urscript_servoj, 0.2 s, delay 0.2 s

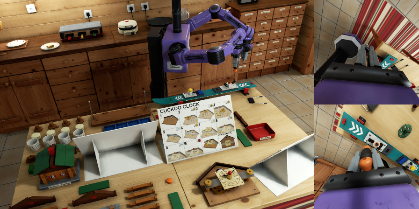R joints 106 35 84 105 66 111 56, 453 -90 227, 3 -2 -100, -39 -92 1, 32. L joints 117 29 56 88 -39 -87 -62, 535 141 168, 0 0 -100, 70 -71 0, 12. Torso joints 736. Base. Camera 245 -1825 1078, -17 80 -57, 98 17 -6
servoj([1.8573, 0.6090, 1.4695, 1.8296, 1.1560, 1.9341, 0.9829]) # right
rq_move(167) # right
servoj([2.0400, 0.5033, 0.9841, 1.5418, -0.6847, -1.5135, -1.0746]) # left
rq_move(223) # left
set_torso([0.736])
set_base([0.000, 0.000, 0.0000])

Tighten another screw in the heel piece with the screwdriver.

servoj([1.7728, 0.5872, 1.5493, 1.7840, 1.0655, 2.0501, 2.0494]) # right
rq_move(254) # right
servoj([2.0388, 0.5013, 0.9844, 1.5385, -0.6832, -1.5146, -1.0753]) # left
rq_move(255) # left
set_base([0.000, 0.000, -0.0003])
